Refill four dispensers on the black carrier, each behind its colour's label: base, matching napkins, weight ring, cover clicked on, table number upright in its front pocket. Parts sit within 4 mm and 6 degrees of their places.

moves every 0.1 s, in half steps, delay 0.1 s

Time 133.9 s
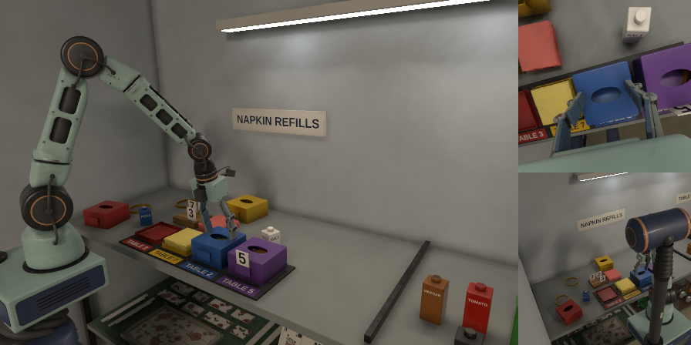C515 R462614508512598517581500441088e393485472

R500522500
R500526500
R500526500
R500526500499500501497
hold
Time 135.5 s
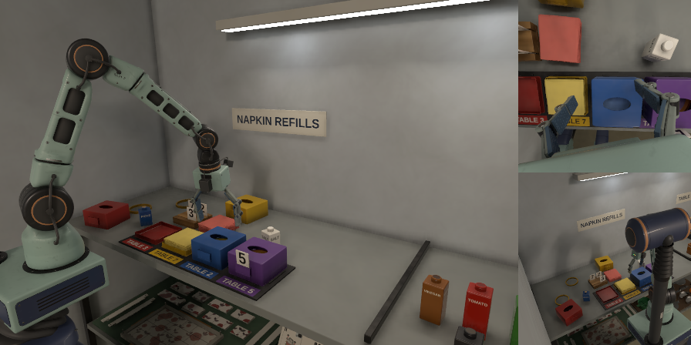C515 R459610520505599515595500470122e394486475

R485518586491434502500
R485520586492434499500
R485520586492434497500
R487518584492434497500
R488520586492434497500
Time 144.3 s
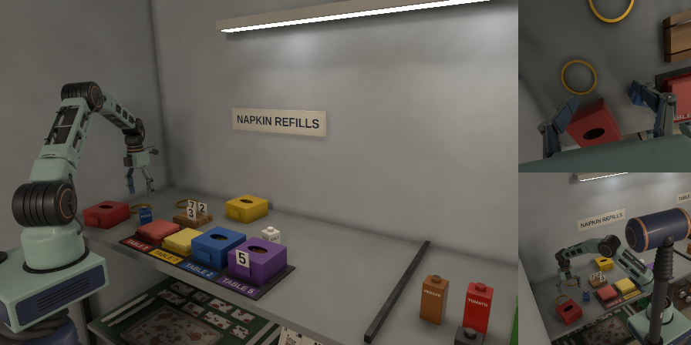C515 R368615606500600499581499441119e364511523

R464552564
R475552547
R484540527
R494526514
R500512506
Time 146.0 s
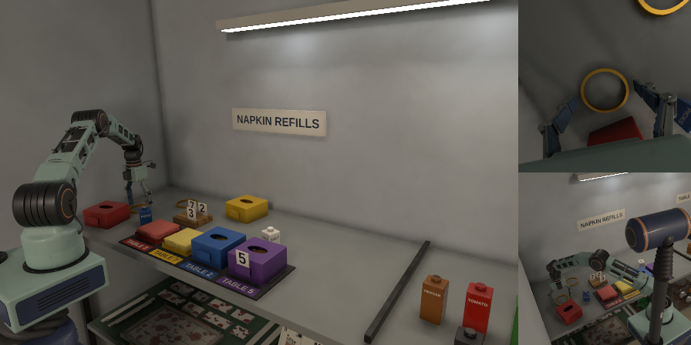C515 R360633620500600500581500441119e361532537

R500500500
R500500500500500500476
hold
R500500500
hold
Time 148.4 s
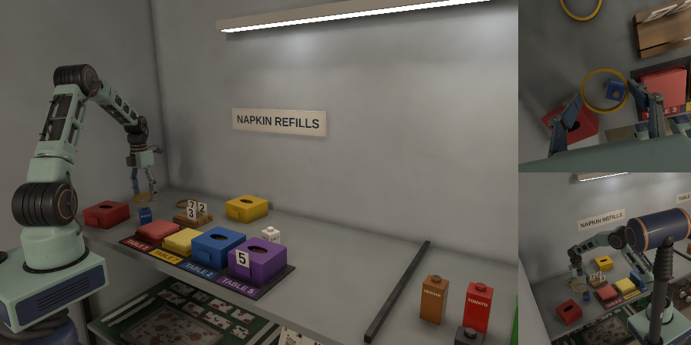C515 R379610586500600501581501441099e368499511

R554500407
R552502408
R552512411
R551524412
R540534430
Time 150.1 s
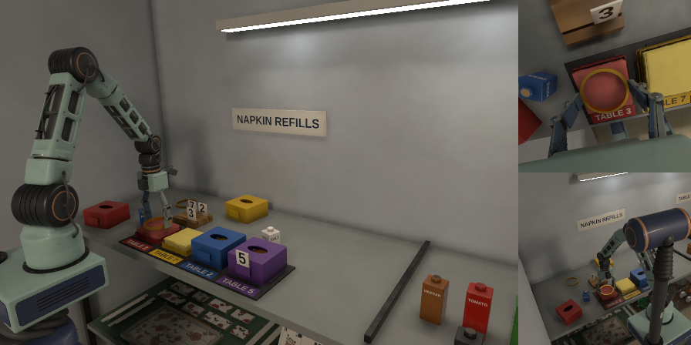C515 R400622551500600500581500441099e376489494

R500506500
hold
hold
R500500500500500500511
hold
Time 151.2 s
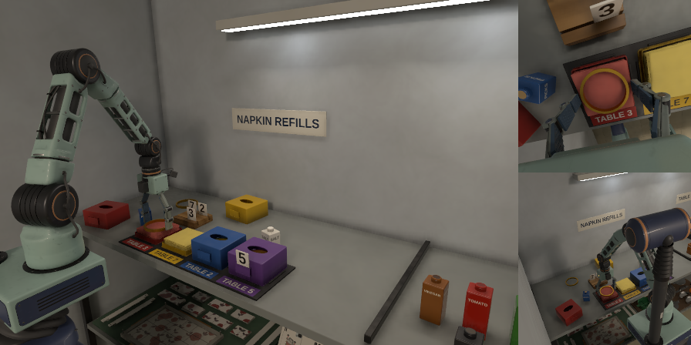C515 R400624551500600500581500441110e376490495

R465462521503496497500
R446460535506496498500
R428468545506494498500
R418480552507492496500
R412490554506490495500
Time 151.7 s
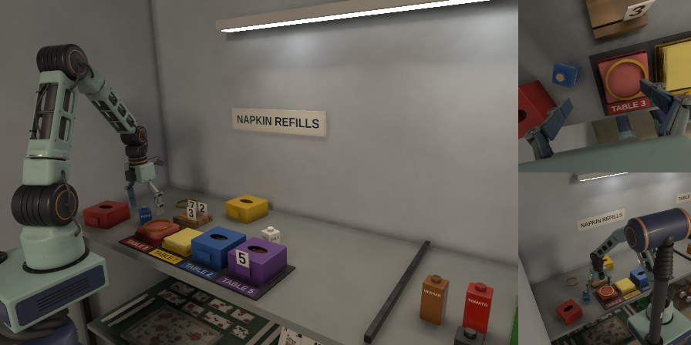C515 R386614559502600504583500444138e371487491

R410494556507490496500
R412494554507492496500e461510519
R413494553507492496500e459510520
R409494554509490498500
R413496556509492498500
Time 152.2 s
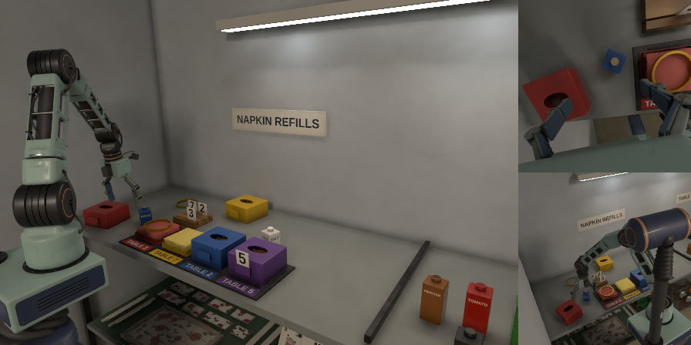C515 R362613574506599511588500452138e361489496

R410496556509492498500
R415496552507492496500
R428504543509492498500
R446516535507494499500
R468522521
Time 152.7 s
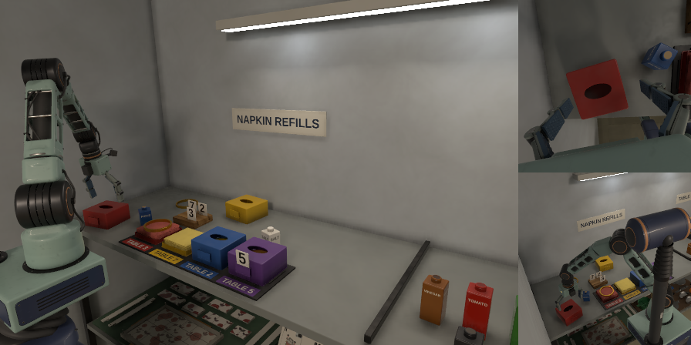C515 R340613587508598518591500458138e351494503

R485520510503498500500
R497512503
R500504500
hold
hold
hold
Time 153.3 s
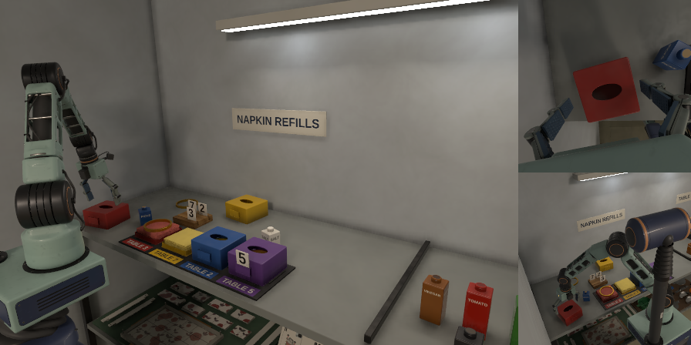C515 R337616589508598519591500459138e348497506

R503508497
R504520496499498499500
R503532497
R500540500
R500532500
R500520500
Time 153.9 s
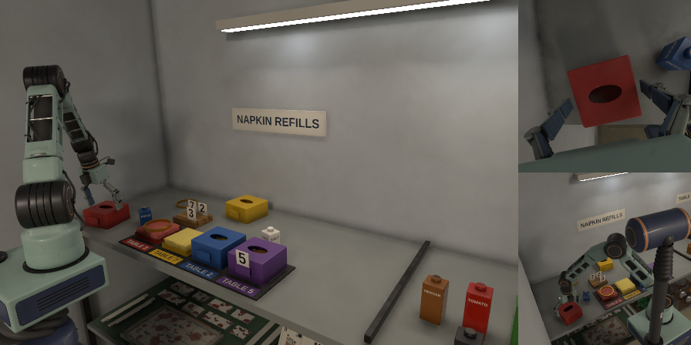C515 R337622589509598519592500460138e347499509

R499508499
hold
hold
R500500500500500500482
hold
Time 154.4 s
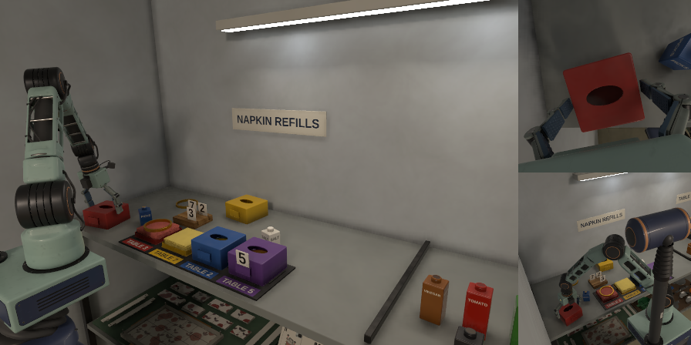C515 R337625588509598519592500460138e347500510

hold
hold
hold
hold
R500500500500500500495
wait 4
R503486500
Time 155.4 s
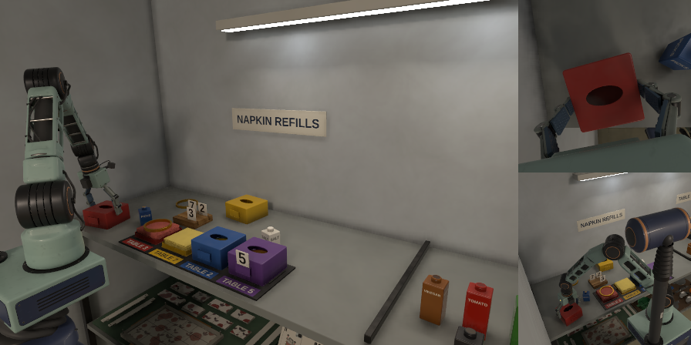C515 R337625588509598519592500460124e347500510

R507468496
R519444488500502500500
R534428478500504500500
R549422470500506500500
R557428465499506501500
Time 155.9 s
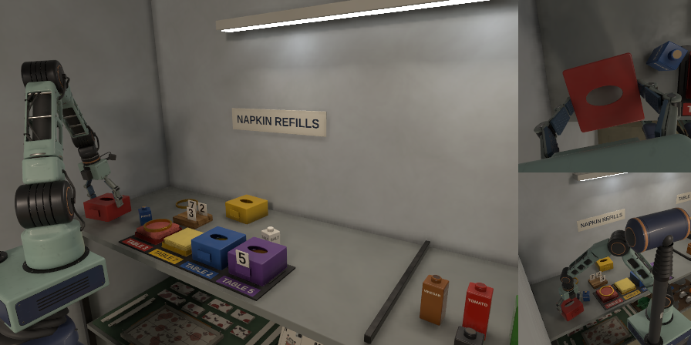C515 R341614586509598519591500459124e350494503

R566446460499508501500
R576466454499508499500
R584484450499508499500
R587496447499510499500
R587500447500510500500
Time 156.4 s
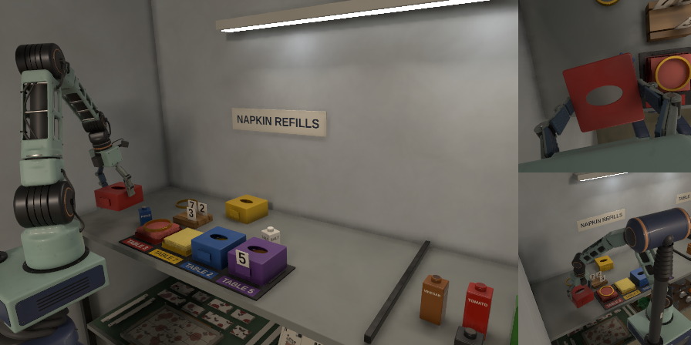C515 R360602575510598519588500453124e359486488

R587500444500508500500
R588500446499508499500
R588502446499510499500
R584508450499510499500
R579516451499508499500
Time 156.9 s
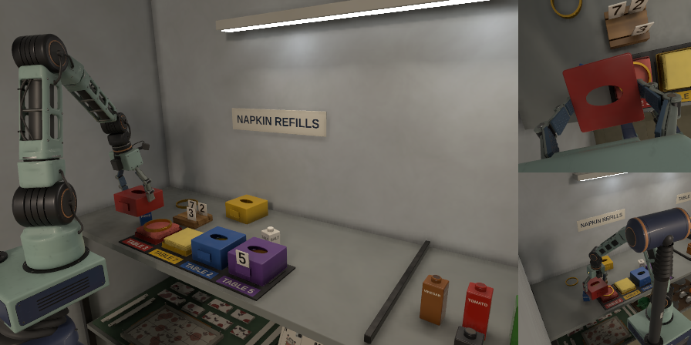C515 R384602560511598518584501445124e365482477

R565528461499506499500
R544538471500504500500
R524534484500504500500
R512524492
R506510498
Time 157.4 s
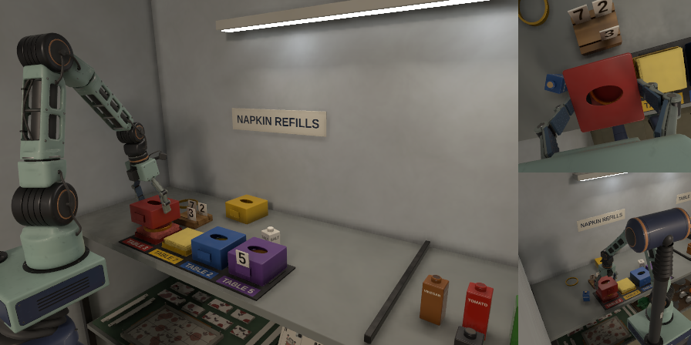C515 R399610551512598517581501441124e369482477

hold
R500500500
hold
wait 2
R500508500
R500520500
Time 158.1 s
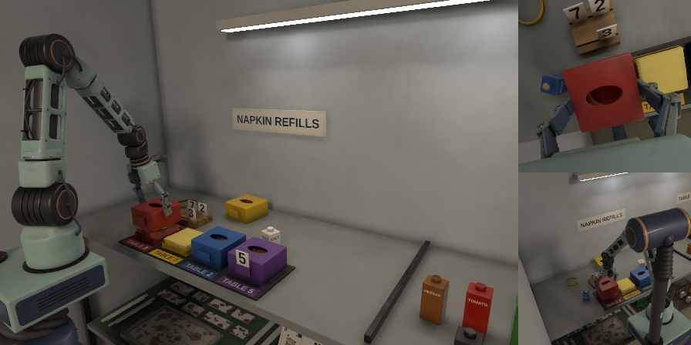C515 R400611551512598517581500441124e369482478

R500532500
R500536500
R500534500
R500528500
R500522500
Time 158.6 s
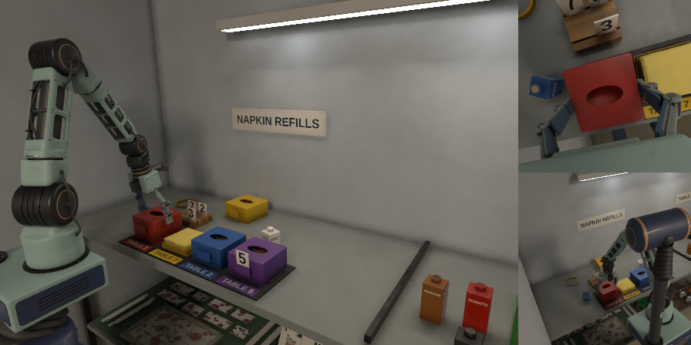C515 R400620551512598517581500441124e370484485

R499516501
R500508500
hold
hold
R500502500499500501510
hold
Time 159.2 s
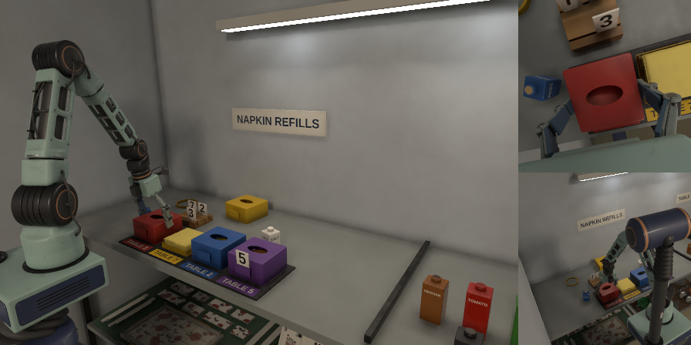C515 R400622551512598517581500441124e370485488

hold
hold
R500494500
R500472500
R501450501
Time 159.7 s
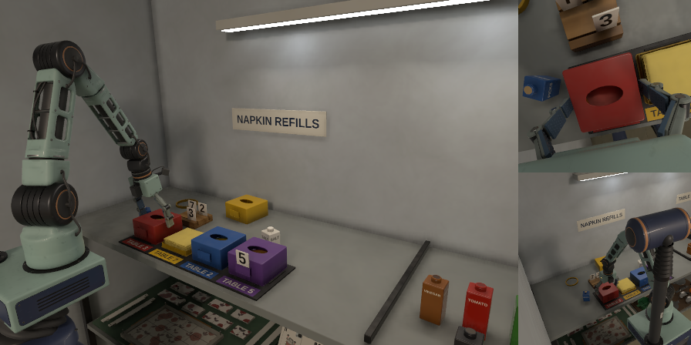C515 R400622550512598516581500441134e370485488

R502452506
R506466510
R506484510
hold
hold
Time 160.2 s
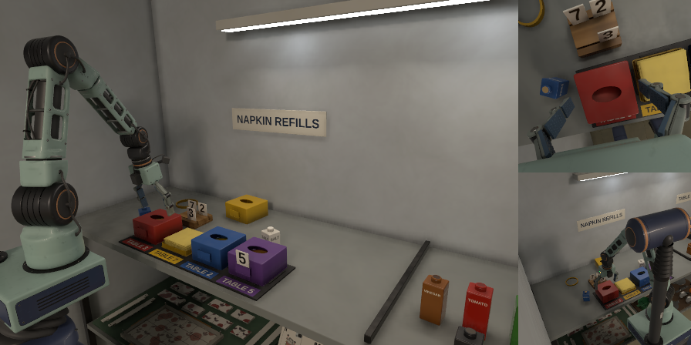C515 R401612552512598517581500441134e370483481

R500500500501500499460
R500500500501500499460
R499500499500500500460
R499502499499500501461
R500500500
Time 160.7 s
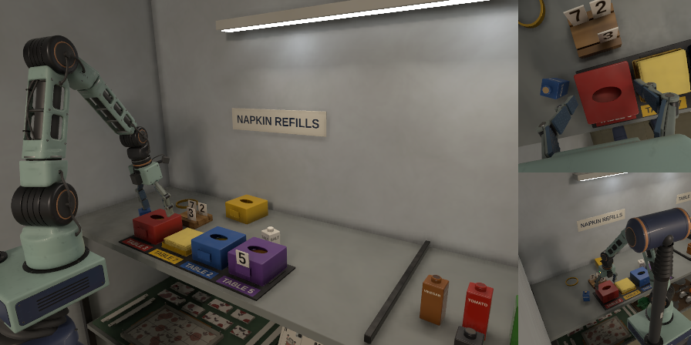C515 R401612552512598517581500441115e369483481

hold
hold
hold
R500502500
R500508500
R500514500
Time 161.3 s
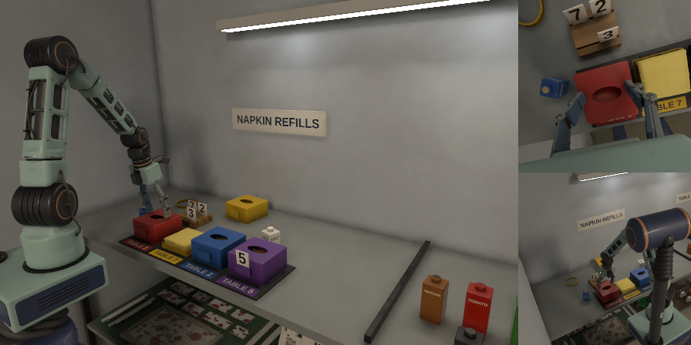C515 R401613552512598517581500441088e370483481

R500516500
R499516499
R499522499500498500497
R499528499500498500508
hold
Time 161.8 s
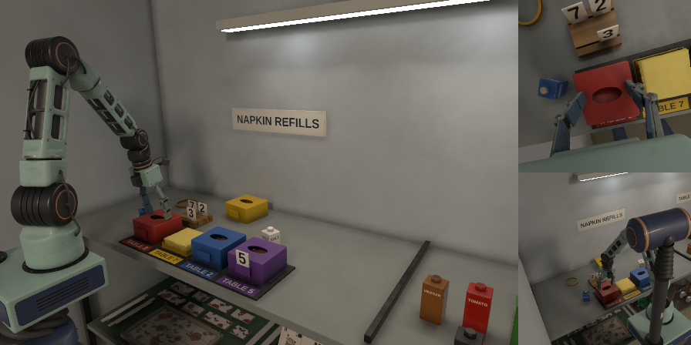C515 R401614552512598517581500441089e370484483

hold
hold
hold
hold
hold
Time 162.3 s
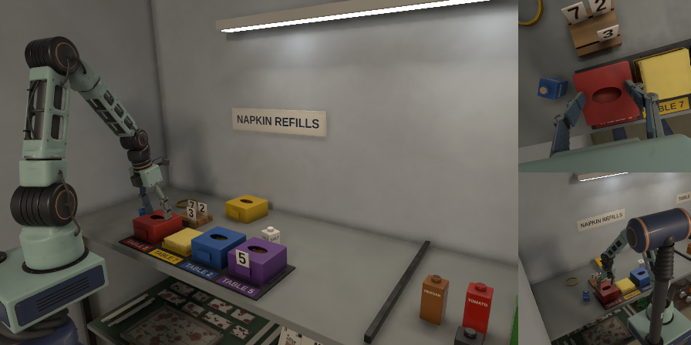C515 R401614552512598517581500441090e370484483

hold
R500512500499500501510
R500494500499498501509
R507466505499486501500
R515446511499472501460
R526456520496456501460
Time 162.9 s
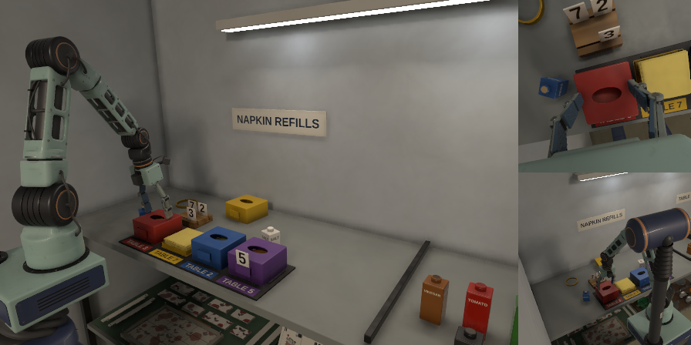C515 R401612553511598517583500444100e370483481

R533478525491442502460
R538492528491434502460
R538498528491432502460e529518541
R538498528492432499469
R538498528492434499500
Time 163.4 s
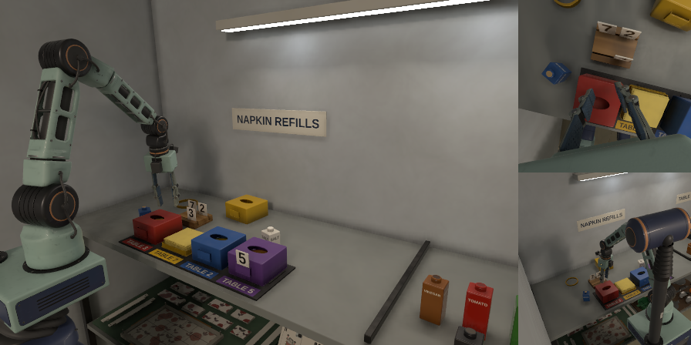C515 R410605559500599513600500494040e377485486

R538498525492434497500
R538500528492432497500
R537500529493432495500
R537502526493436495500
R533510522495444494500
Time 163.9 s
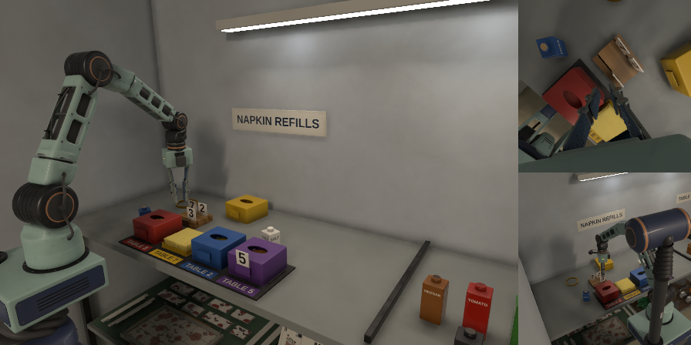C515 R420605567497600504584500554024e386492496

R527518519496452496500
R519520512497466497500
R511520506500482497500
R504512504501492499500
hold
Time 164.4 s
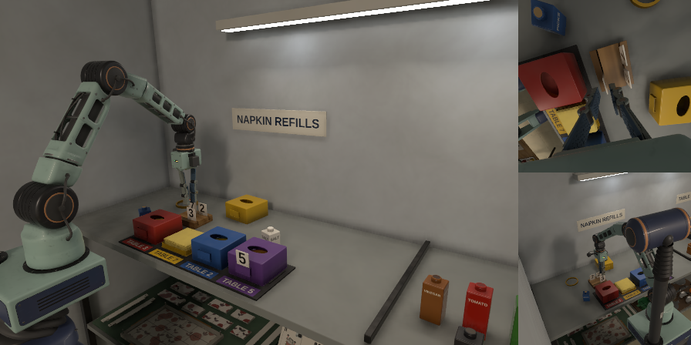C515 R426609571500600500558500581024e391497502

hold
hold
hold
R499510501499502499500
R497520503
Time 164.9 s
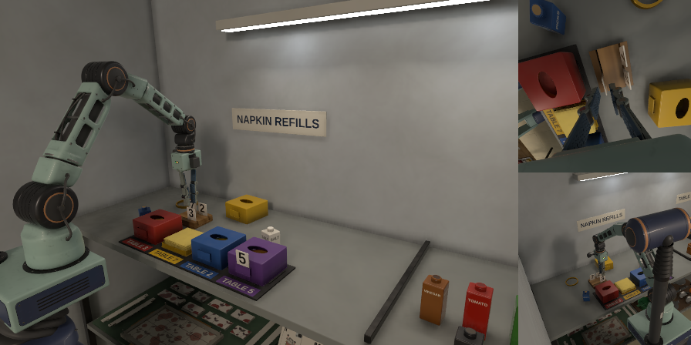C515 R427609571500600500557500582024e392497502

R497532503
R500536500
R500532500
R500520500
R500508500501500499500
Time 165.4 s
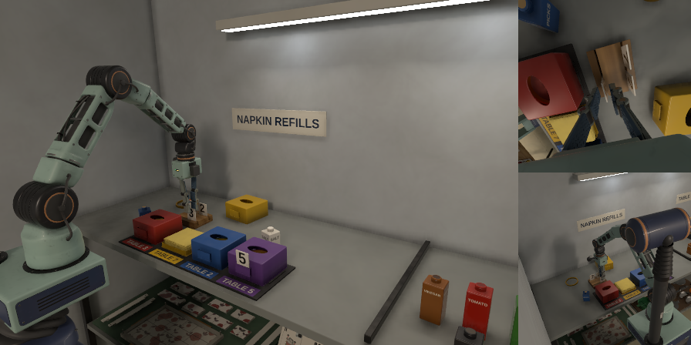C515 R426617571500600499558500581024e393500505

hold
hold
R500500500500500500476
hold
hold
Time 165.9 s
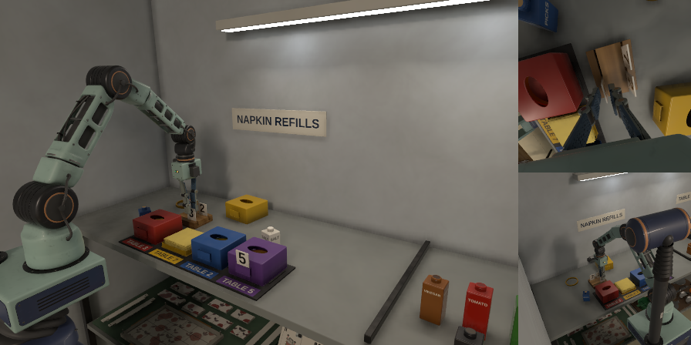C515 R426618571501600500558500581016e393500505

hold
hold
hold
hold
hold
R500486500
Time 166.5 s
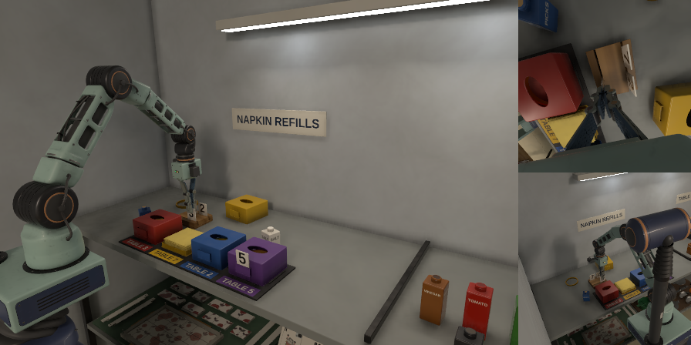C515 R426618571501600500558500581002e393500505

R497468500
R492444494
R483432483
R464436465
R448446450499502501500
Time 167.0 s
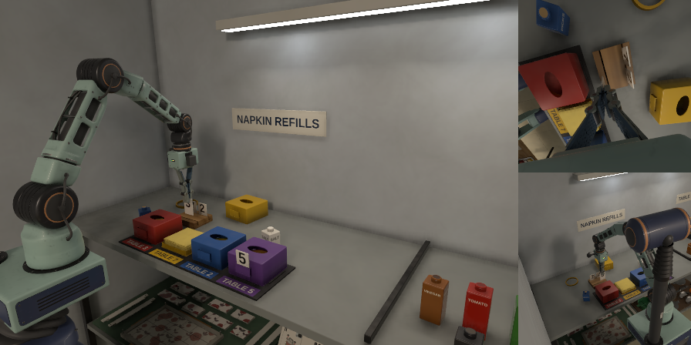C515 R423606569501600500558499581002e390495500

R436458440
R430468434
R428478431
R423482429
R426486432
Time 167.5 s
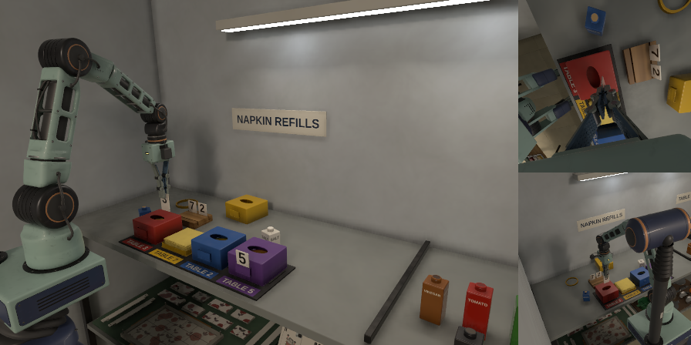C515 R405596552501600500559499581002e378484482

R432488435
R444500446
R456514459499502501500
R473536476
R487550488
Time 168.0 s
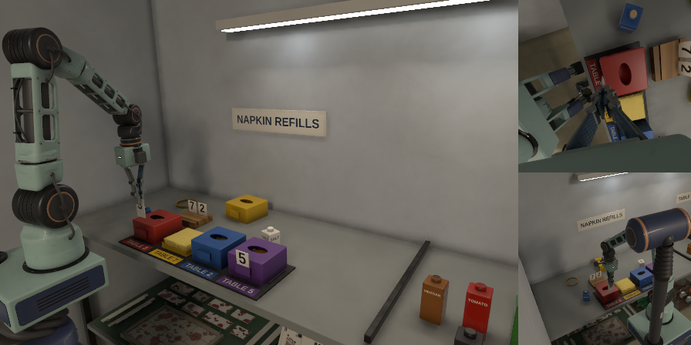C515 R390597537501600500559500580002e368480466

R496544496
R500530500
hold
R500504500
hold
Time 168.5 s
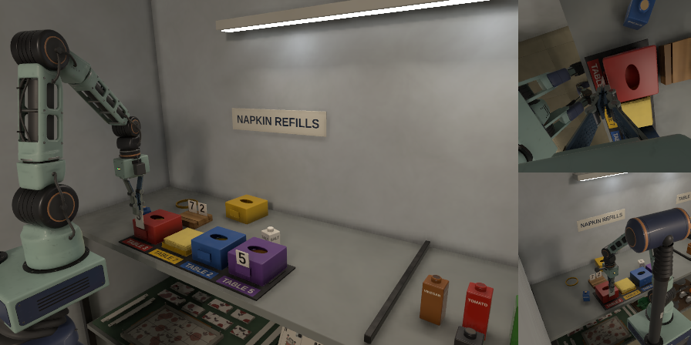C515 R389605536500600500559500580002e370481470

R500500500
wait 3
R501502501
R502504506
R505504509
R506504510
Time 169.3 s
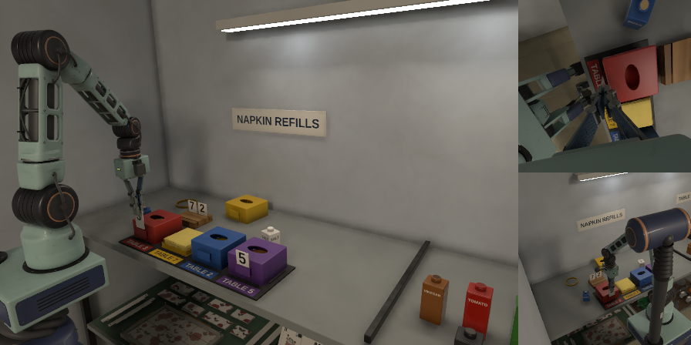C515 R389605537500600500559500580002e370481470

R505506506
R501510501
R500512500
R500512500
R500510500
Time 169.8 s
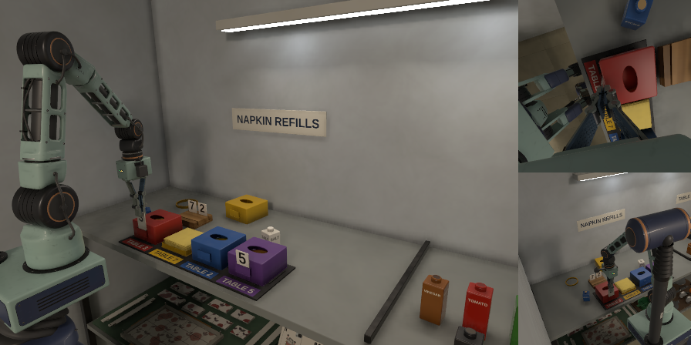C515 R390607538500600500559500580002e371481473

R500510500
R500512500
R500512500
R500512500
R500512500
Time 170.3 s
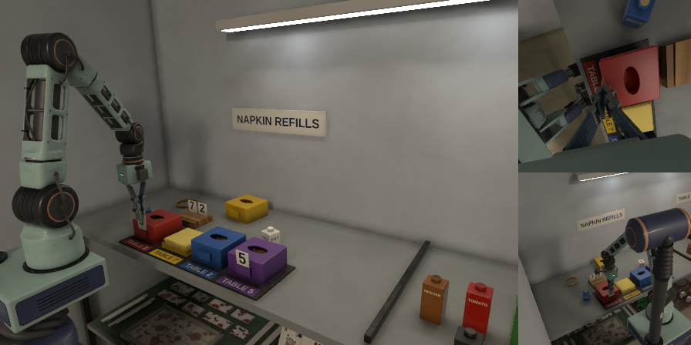C515 R390611538500600500559500580002e372482475

R500510500
hold
hold
R500500500500498500510
hold
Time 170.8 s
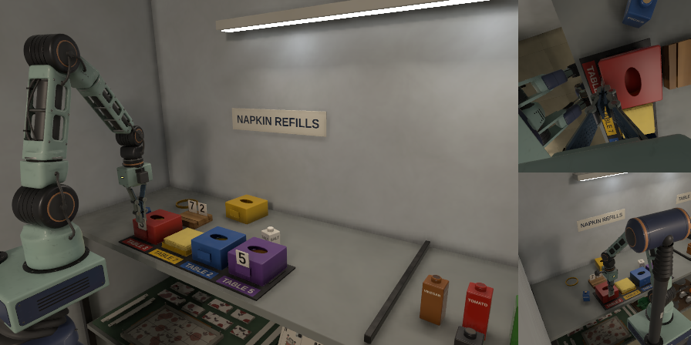C515 R390613538500600500559500580002e373482476

hold
hold
hold
hold
R500484500
R500468503500502500500
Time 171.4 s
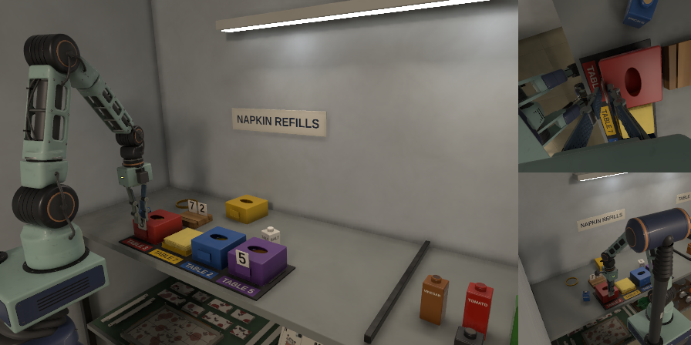C515 R390612538500600500559500581016e373482476

R501456510501506501500
R504458523501512501540
R510474547501522501540
R514496570503534503540
R519510590504542504540
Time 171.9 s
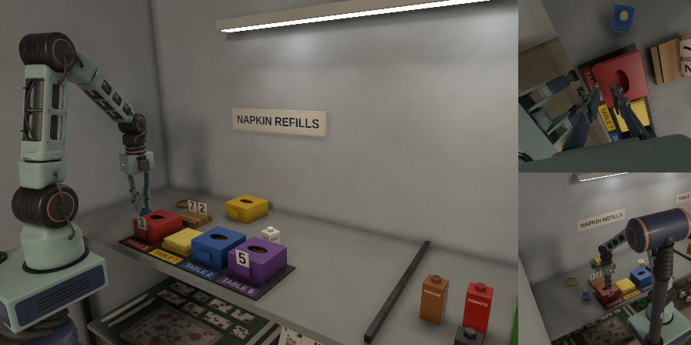C515 R391603545499600501569500573032e372482474

R521516596504546504540
R520518600507550505540e517530576
R520518600508548503540
R521518602508548501539
R522518600508550500500
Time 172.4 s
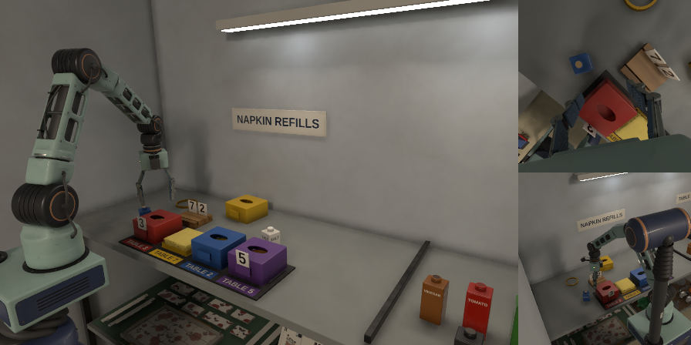C515 R397607572497600506593501536102e378489494

R521518602508550501500
R520518600510548499500
R521520602510548499500
R521522602510550499500
R522526600509548498500
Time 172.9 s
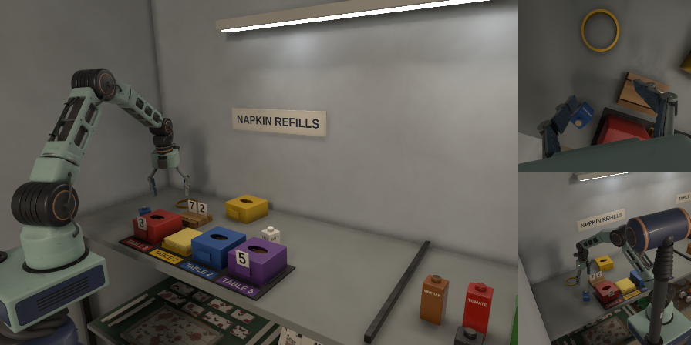C515 R402613599501599513600500491120e379502513

R520528597509546498500
R520532597509546498500
R521534596509546495500
R515540577507538496500
R511540557506528498500
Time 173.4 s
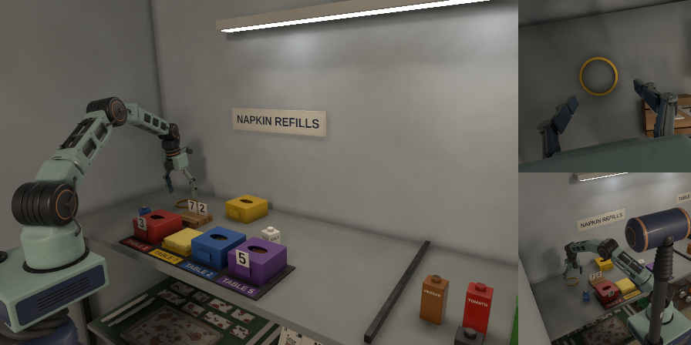C515 R408621624509598516587500450120e377524532

R509536535504516499500
R505524517503506497500
R502512506
hold
hold
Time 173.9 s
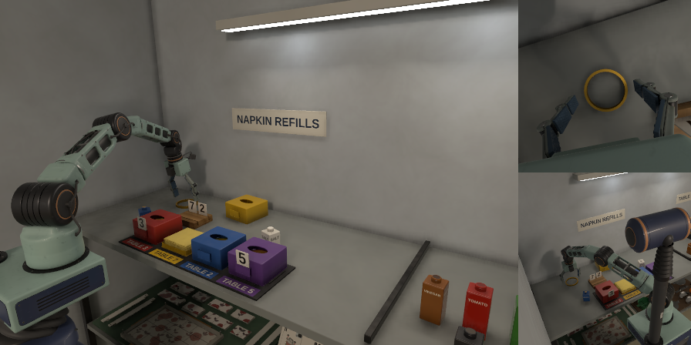C515 R409628631512598516581500441120e377537538

hold
hold
R501512499
R501522499501502501500
R501524499
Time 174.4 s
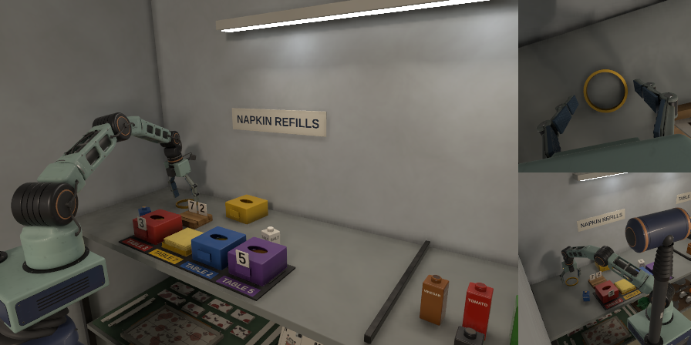C515 R409629631512598517581500441120e377537538

R500520500500500500500
hold
hold
hold
R500500500500500500475
